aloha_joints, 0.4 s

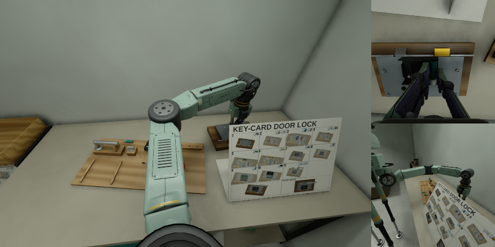R joints -8 95 87 78 -95 -94 106, 740 -307 852, -1 0 -100, -8 100 0, 13. Torso joints 618. Base. Camera 239 -9 1355, 74 -8 -66, -10 -99 0
[-0.145, 1.659, 1.518, 1.358, -1.657, -1.648, 1.842, 0.11, 0.618, 0.000, 0.000, 0.000]

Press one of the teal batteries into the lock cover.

[-0.146, 1.649, 1.523, 1.361, -1.648, -1.641, 1.842, 0.06, 0.618, 0.000, 0.000, 0.000]
